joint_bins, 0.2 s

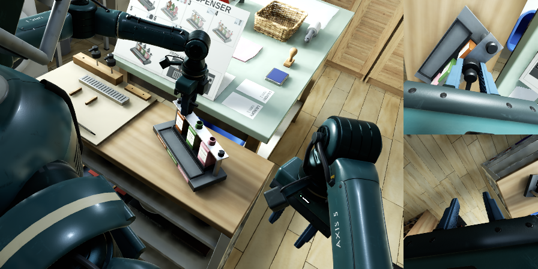R joints 101 76 -79 118 -77 108 -135, 359 -340 1075, 0 0 -100, 1 100 0, 46. L joints 86 24 -90 75 88 -87 -20, 548 117 925, 0 -1 -100, 94 33 0, 30. Torso joints 389. Base. Camera 5 -396 1536, 57 46 -69, 73 -66 16

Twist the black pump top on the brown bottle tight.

128 128 128 128 128 128 128 106 130 128 125 127 131 129 38 0 128 128 128 128
